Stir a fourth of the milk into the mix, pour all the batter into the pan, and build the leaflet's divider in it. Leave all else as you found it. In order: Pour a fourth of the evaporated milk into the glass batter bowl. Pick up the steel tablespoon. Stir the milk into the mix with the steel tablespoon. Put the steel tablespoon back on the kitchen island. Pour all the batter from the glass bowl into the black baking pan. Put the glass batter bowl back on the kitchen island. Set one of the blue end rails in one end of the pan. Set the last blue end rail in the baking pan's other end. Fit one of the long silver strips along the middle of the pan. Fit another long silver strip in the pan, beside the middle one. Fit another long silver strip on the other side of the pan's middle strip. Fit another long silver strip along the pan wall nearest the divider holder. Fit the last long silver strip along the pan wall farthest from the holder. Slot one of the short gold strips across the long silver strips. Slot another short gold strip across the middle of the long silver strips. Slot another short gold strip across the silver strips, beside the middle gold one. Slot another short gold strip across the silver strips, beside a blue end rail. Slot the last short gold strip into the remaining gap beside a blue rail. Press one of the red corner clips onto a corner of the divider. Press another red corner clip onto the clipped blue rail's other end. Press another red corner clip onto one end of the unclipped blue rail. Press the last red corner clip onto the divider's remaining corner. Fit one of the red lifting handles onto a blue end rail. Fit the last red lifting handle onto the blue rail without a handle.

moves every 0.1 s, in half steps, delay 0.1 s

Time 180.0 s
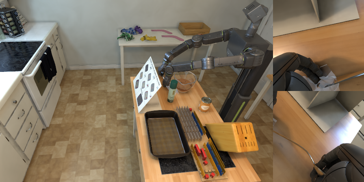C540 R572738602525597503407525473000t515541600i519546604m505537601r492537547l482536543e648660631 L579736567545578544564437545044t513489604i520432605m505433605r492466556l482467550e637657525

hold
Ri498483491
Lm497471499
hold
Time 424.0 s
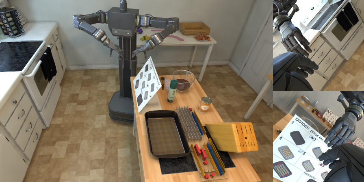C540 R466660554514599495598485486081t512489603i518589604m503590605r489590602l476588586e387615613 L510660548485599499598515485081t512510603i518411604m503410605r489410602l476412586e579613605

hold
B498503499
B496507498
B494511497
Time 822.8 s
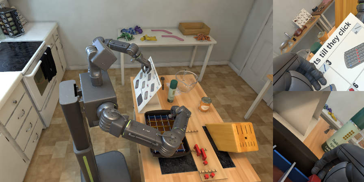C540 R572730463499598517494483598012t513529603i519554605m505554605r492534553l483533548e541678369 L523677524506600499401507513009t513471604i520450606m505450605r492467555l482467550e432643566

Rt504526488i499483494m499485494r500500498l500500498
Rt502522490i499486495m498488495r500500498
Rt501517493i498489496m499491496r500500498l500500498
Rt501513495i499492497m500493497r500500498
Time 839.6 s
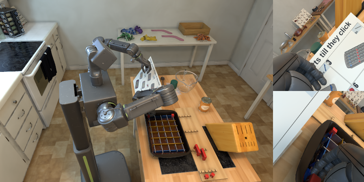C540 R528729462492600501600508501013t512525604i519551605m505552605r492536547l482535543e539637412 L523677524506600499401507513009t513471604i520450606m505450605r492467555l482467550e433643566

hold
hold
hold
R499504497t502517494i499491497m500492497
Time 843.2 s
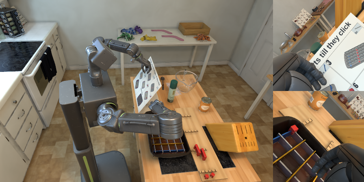C540 R553717431493600500597507521023t512521604i520557605m506557605r492534554l482533548e534636358 L523677524507600499401507513009t513471604i520450606m505450605r492467555l482467550e432643566

R584500389499480497500r500500501l500500501e427584380
R584500389499480497500e432568411
R584500389499480497500e439550431
R584500389499480497500e448540449
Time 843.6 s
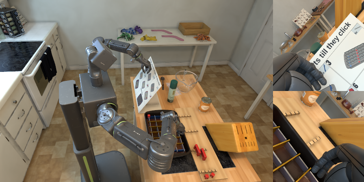C540 R568717412493600499594507533023t512521604i520557605m506557605r492534556l482533550e522651336 L523677524507600499401507513009t513471604i520450606m505450605r492467555l482467550e433643566

R584500391499478497500e461526465
R582498390499478497500e471516476
R584498391500480496500e485506489
R584498391500480496500
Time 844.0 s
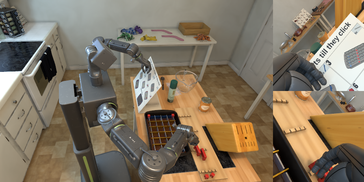C540 R583718393493600498589507545023t512521604i520557605m506557605r492534556l482533550e515656329 L523677524507600499401507513009t513471604i520450606m505450605r492467555l482467550e433643566

R584498391499480497500
R584498391499478497500
R582500394499480497500
R576514403499480497500
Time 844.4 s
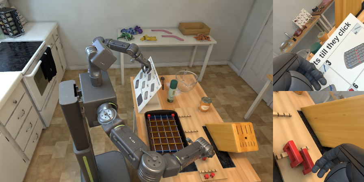C540 R598718374494600498583506555023t512521604i520557605m506557605r492534556l482533550e516657330 L523677524507600499401507513009t513471604i520450606m505450605r492467555l482467550e433643566

R563534417499484497500
R541560446499488497500
R521574472
R504558491
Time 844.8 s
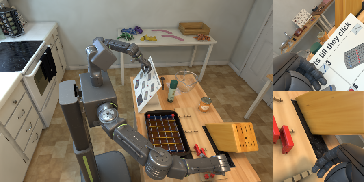C540 R610723359495600498577505563023t512521604i520557605m506557605r492534556l482533550e523660336 L523677524507600499401507513009t513471604i520450606m505450605r492467555l482467550e433643566

R498530499
hold
R497500503
hold
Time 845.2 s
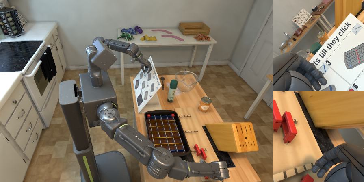C540 R611730357496600497577505564023t512521604i520557605m506557605r492534556l482533550e525664338 L523677524506600499401507513009t513471604i520450606m505450605r492467555l482467550e433643566

hold
hold
hold
R497498503
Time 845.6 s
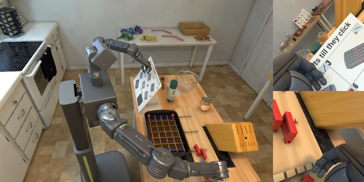C540 R611730358496600497577505564023t512521604i520557605m506557605r492534556l482533550e525664338 L523677524506600499401507513009t513471604i520450606m505450605r492467555l482467550e433643566

R496498505
hold
hold
hold
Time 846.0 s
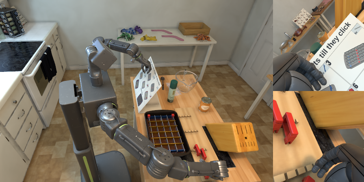C540 R610730358496600497577505564023t512521604i520557605m506557605r492534556l482533550e525664338 L523677524506600499401507513009t513471604i520450606m505450605r492467555l482467550e433643566

R500510500e511500509
R500520500
R502524501
R500522500
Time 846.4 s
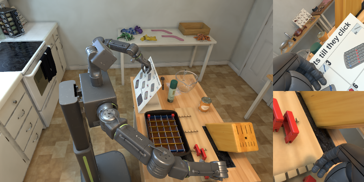C540 R611732358496600497577505564023t512521604i520557605m506557605r492534556l482533550e526664339 L523677524506600499401507513009t513471604i520450606m505450605r492467555l482467550e433643566

hold
hold
hold
hold
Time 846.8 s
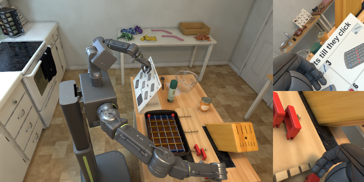C540 R611735358496600497577505564023t512521604i520557605m506557605r492534556l482533550e526665340 L523677524506600499401507513009t513471604i520450606m505450605r492467555l482467550e433643566

Rt500505500i500495500m500495500
hold
Ri500495500
R497498501t501507498i499496499m499497499
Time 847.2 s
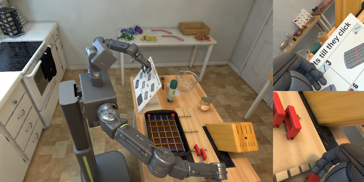C540 R611735358496600497577505564017t512524604i520554605m506554605r492534556l482533550e526665340 L523677524506600499401507513009t513471604i520450606m505450605r492467555l482467550e433643566

Rt503522491i498489496m499490495r500500498l500500498
Rt505534483i497483493m499484492
Ri498483493r500500497l501500498
Rt504531484i498482492m499484492l501500498
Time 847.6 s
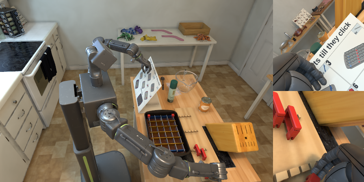C540 R611735358496600497577505564012t513527604i519553605m505552605r492534554l482533549e526665340 L523677524506600499401507513009t513471604i520450606m505450605r492467555l482467550e433643566

Rt503530486i498482493r500500498
Rt503527488i497485494m498486494r500500498l500500498
Rt503523490i497487495m499488495r500500498l500500498
Rt503520492i498489496m500490496r500500498
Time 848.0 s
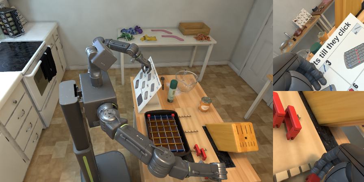C540 R611735358496600497577505564012t512527604i520552605m505552605r492534552l483533547e526665340 L523677524506600499401507513009t513471604i520450606m505450605r492467555l482467550e433643566

R497494501t502516495i499491497m500492497r500500498l500500498
R497474501t502514495i500492497m500493497r500500498
R497450503r500500498l500501499
R490422507500496500500t501514496i499493498l500501499
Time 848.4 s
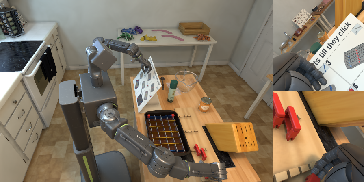C540 R611734358496600497577505564013t512526604i520552605m505552605r492534550l482533544e526665339 L523677524506600499401507513009t513471604i520450606m505450605r492467555l482467550e433643566

R482410516500488500500t501517494i498491497m500492496r499501499
R468430532500476500500t502522491i498489496m499490495l500501499
R456462546500466500500
R446486557502458501500t503523491i499488496m499489495r500501499e487488490
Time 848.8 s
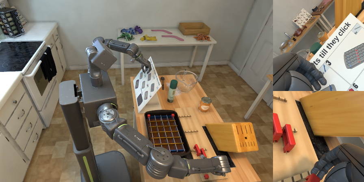C540 R609721361497600496573505569013t512526604i519552605m505552605r492534548l482534543e523660336 L523677524506600499401507513009t513471604i520450606m505450605r492467555l482467550e433643565

R443496560501456503500t503524490i498487495m500488495e489492491
R442498562501454503500r500501499
R442500562501454503500t503523491i498488496r500501499
R442500562504454502500t503521492i498489496m499489495
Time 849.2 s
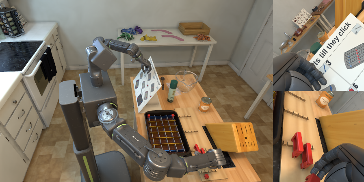C540 R600719370497600496553505584012t512527604i520552605m506552605r492535547l482535543e521658334 L523677524506600499401506513009t513471604i520450606m505450605r492467555l482467550e433643566

R442500562504454502500t503520493m499490496
R442500562502454501500t502519493i498491497m499491496
R442500562502454501500t502517494i499491497
R442500562501456503500t502516495m499492497
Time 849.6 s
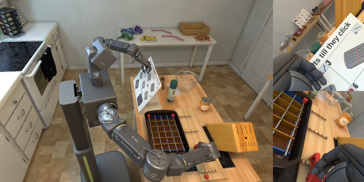C540 R590719381498600496529505596013t512526604i519552605m506552605r492536547l482535543e520659333 L523677524506600499401506513009t513471604i520450606m505450605r492467555l482467550e433643566

R443502560503456503500i499492497
R448512553502460501500e513498515
R457526542502468501500t502516495
R473534527502480501500m500493497
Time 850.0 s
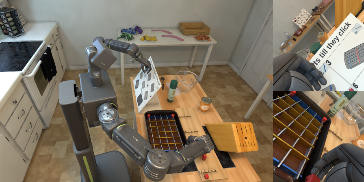C540 R581720391498600496503504600013t512526604i519552605m505552605r492536547l482535543e521659334 L523677524506600499401507513009t513471604i520450606m505450605r492467555l482467550e433643566

R485536513m500492497
R494524504t502517494
hold
hold
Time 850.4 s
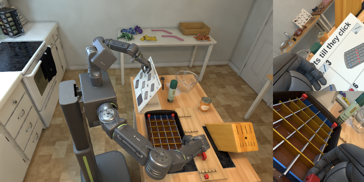C540 R578726395498600496494503600013t512526604i519552605m506552605r492536547l482535543e523660335 L523677524506600499401507513009t513471604i520450606m505450605r492467555l482467550e433643566

Rt502518494i499491497m499491496
hold
hold
R498498499502500496500
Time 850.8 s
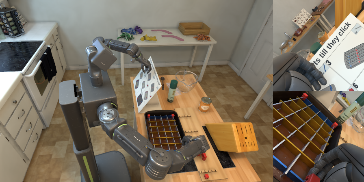C540 R578726395498600497494503600013t512526604i520552605m505552605r492536547l482535543e523661335 L523677524506600499401507513009t513471604i520450606m505450605r492467555l482467550e433643566

R499500497502500495500
R499500497504500491500
R497502497504500491500
R498504499
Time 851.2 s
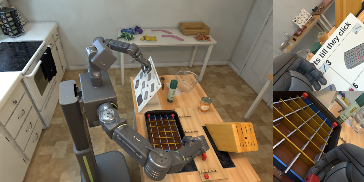C540 R578726394501600498495502600013t512526604i520552605m505552605r492536547l482535543e522661335 L523677524506600499401507513009t513471604i520450606m505450605r492467555l482467550e433643566

R498506499
R498508499
R498508499
hold
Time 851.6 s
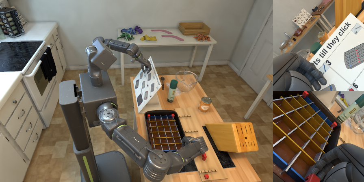C540 R578727394504600499495501600013t512526604i520552605m505552605r492536547l482535543e521661334 L523677524506600499401507513009t513471604i520450606m505450605r492467555l482467550e433643566

hold
hold
R497504501
R497510501
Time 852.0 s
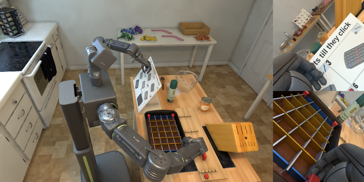C540 R578728394504600499495501600013t512526604i520552605m505552605r492536547l482535543e521662334 L523677524506600499401507513009t513471604i520450606m505450605r492467555l482467550e433643566

R498514499
R498518499
R498518499
R496522498
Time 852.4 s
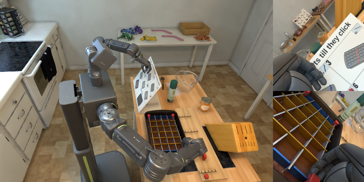C540 R578730394504600499495501600013t512526604i520551605m505552605r492536547l482535543e521662334 L523677524506600499401507513009t513471604i520450606m505450605r492467555l482467550e433643566

Rt503520493
Rt504521492i499491497m499490496
Rt504523491i499489496
R499516497t504524491
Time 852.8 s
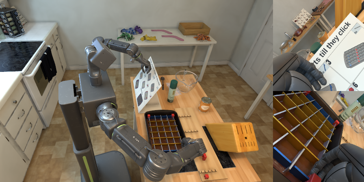C540 R578731394504600499495501600012t511526604i520551605m505551604r492536547l482535543e522663335 L523677524507600499401507513009t513471604i520450606m505450605r492467555l482467550e433643566

Rt504525490m500489496
Ri498488496
R497512497
R496504498t504524491i497489497m500490496
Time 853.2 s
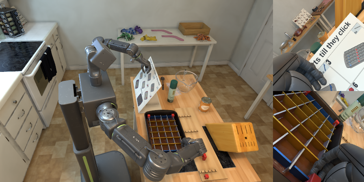C540 R578731395504600499495501600012t512526604i521551604m505551604r492536547l482535543e522663335 L523677524507600499401507513009t513471604i520450606m505450605r492467555l482467550e433643566

R496496500t503523491i497490497
R494490499500500500500t503521492i498491497m499491496
R494488499t503519493i499492497m499492497
R496488500t502517494i499493497m499493497
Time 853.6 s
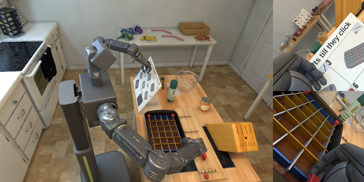C540 R578730395504600499495501600013t512526604i519551605m506551605r492536547l482535543e521663334 L523677524506600499401506513009t513471604i520450606m505450605r492467555l482467550e433643566

Rt502515495m500494497
R497494501t502514496i499493498
R497496501
Rt502517495i499492498m499492497
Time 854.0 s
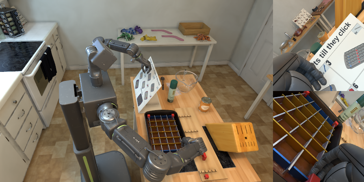C540 R578729395504600499495501600013t512526604i520552605m506552605r492536547l482535543e521662334 L523677524506600499401507513009t513471604i520450606m505450605r492467555l482467550e433643566

Rt502517494i499492497
R497502501t502516494m499493497
R497506501t501514495i499493497
Rt501513496m500494497
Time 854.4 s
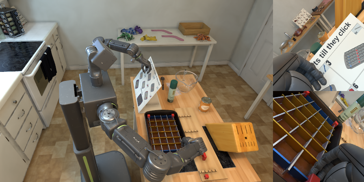C540 R578729395504600499495501600013t512526604i520551605m505552605r492536547l482535543e521662334 L523677524506600499401507513009t513471604i520450606m505450605r492467555l482467550e433643566

Rt502517495i499492498m500492497
Rt502521493i498490497m500491496
Rt503522492m499490496
Rt502520492
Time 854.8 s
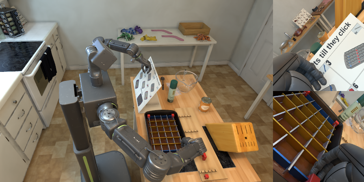C540 R578730395504600499495501600013t512526604i520551605m505552605r492536547l482535543e521662334 L523677524506600499401507513009t513471604i520450606m505450605r492467555l482467550e433643566

Rt502518494i499491497m499491496
Rt501509497i500495498m500495498
Rt501500500i501500500m501500500
Rt500499500i500501500m501501500
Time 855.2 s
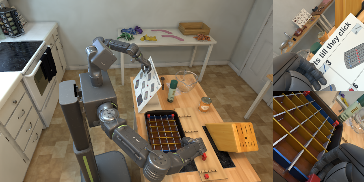C540 R578730395504600499495501600013t511526604i520551605m505552605r492536547l482535543e521662334 L523677524506600499401507513009t513471604i520450606m505450605r492467555l482467550e433643566

Rt500499500i499502500m500502500
Rt500499500i499502500m500502500
Rt500499500i500502500m500502500
Rm500501500
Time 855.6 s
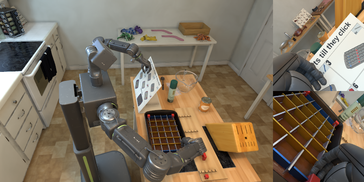C540 R578730395504600499495501600018t512523605i520553605m505554605r492536547l482535543e521662334 L523677524506600499401507513009t513471604i520450606m505450605r492467555l482467550e433643566

Ri500501500
hold
hold
R498476499
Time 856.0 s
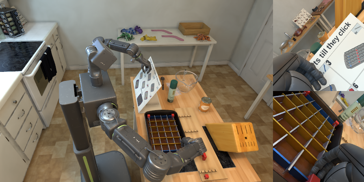C540 R578730395504600499495501600019t512523605i520555605m505555605r492536547l482535543e521662334 L523677524506600499401507513009t513471604i520450606m505450605r492467555l482467550e433643566

R499454497500502500500t500498500i500502500m500501500
R505438489500512500500
R510440478500524500500m500502500r500500501l500499502
R516456468501536503500t501500500r500498505l500499504e477484483
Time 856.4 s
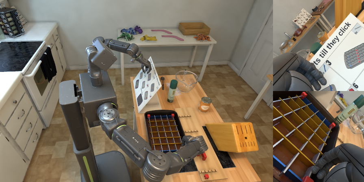C540 R578724394504600499497501600022t511522605i520556605m505555605r492536547l482535543e520661333 L523677524506600499401507513009t513471604i520450606m505450605r492467555l482467550e433643566

R521476463501544503500r500499504
R522492460501546503500r500497504
R524498460499546502500r500498503l501499503
R524500460499546502500
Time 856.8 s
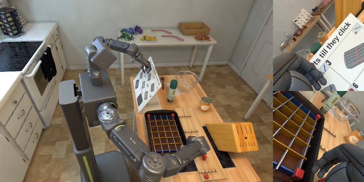C540 R582719388502600499520501598023t512522605i520557605m505557605r492534551l482534547e516659330 L523677524506600499401507513009t513471604i520450606m505450605r492467555l482467550e433642566

R522498460499548502500r500500502
R522498460500548500500l500500501
R523498458500548500500l500500501
R522500460499546502500r500501501l500500501
